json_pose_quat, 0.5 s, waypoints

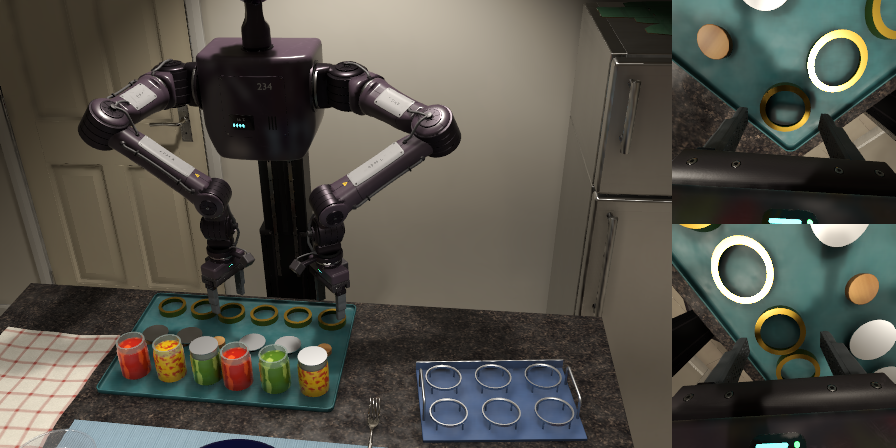R 369 -43 58, 1 0 -100, 92 -40 1, 82. L 367 212 58, 0 0 -100, -76 -65 0, 82. Base. Camera 1780 501 1101, -85 -16 -49, -16 99 -4
{"right": {"position": [0.369, -0.043, 0.058], "rotation": [0.002, 0.838, 0.546, 0.003], "gripper": 0.082}, "left": {"position": [0.367, 0.212, 0.058], "rotation": [0.001, 0.908, -0.419, 0.000], "gripper": 0.082}, "base": [0.000, 0.000, 0.000]}

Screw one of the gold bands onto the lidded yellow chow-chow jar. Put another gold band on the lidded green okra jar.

{"right": {"position": [0.364, -0.043, 0.057], "rotation": [0.002, 0.824, 0.567, 0.002]}, "left": {"position": [0.362, 0.213, 0.056], "rotation": [0.002, 0.908, -0.420, 0.000]}}
